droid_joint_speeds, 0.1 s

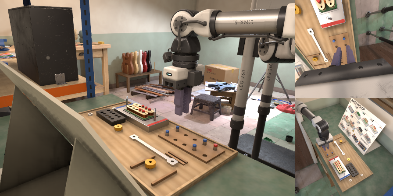R joints -51 101 84 130 78 88 12, 591 -94 89, 0 0 -100, -100 2 0, 16. Torso joints 648. Camera 1039 275 316, -62 -71 -32, -76 65 1

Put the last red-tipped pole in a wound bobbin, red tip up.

[-0.66, -0.09, -0.02, 0.12, 0.06, 0.05, 0.54, 0.86, 0.000]
